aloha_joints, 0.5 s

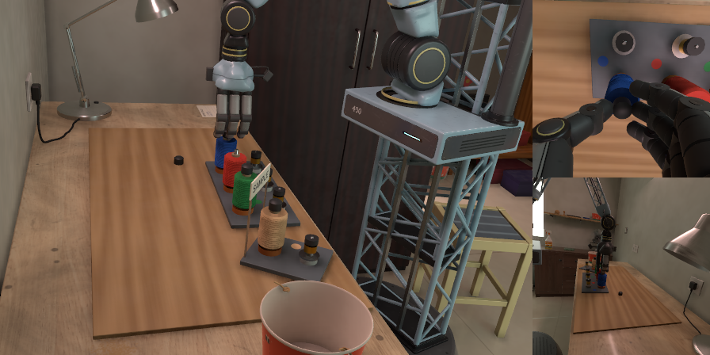R joints 14 20 -8 132 6 29 -100, 497 -169 142, 0 0 -100, 29 96 0, 22, tips 0 -22 176, 30 19 177, 0 23 179, -30 19 177. Torso joints 526. Camera 1171 1010 623, -52 -75 -41, -85 52 11
[0.244, 0.345, -0.143, 2.297, 0.108, 0.504, -1.750, 0.14, 0.000, -0.022, 0.176, 0.030, 0.019, 0.177, 0.000, 0.023, 0.179, -0.030, 0.019, 0.177, 0.526]

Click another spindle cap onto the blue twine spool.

[0.244, 0.344, -0.143, 2.296, 0.108, 0.504, -1.750, 0.18, 0.000, -0.025, 0.176, 0.030, 0.021, 0.177, 0.000, 0.026, 0.179, -0.030, 0.022, 0.177, 0.526]
